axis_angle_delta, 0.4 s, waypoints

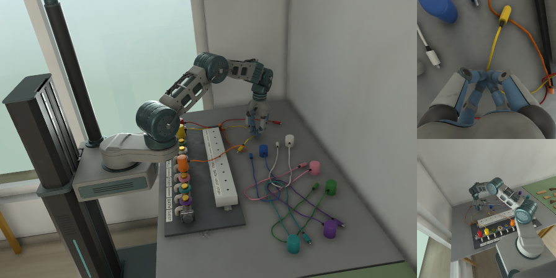R 613 207 22, -12 -1 -99, -25 97 2, 4, tips 0 -12 158, 10 0 159, 0 11 160, -9 0 159. Base. Camera 291 -1046 782, 7 85 -52, 98 -14 -10

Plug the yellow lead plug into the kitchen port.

position: 4.1 2.5 -0.3; rotation: 0.01 -1.00 0.01 6.5; gripper: 0.0; thumb: 0.0 1.1 -0.5; index: -1.8 0.0 -1.0; middle: 0.0 -1.8 -1.0; ring: 1.7 0.0 -1.0
base: 0.0 0.0 0.0
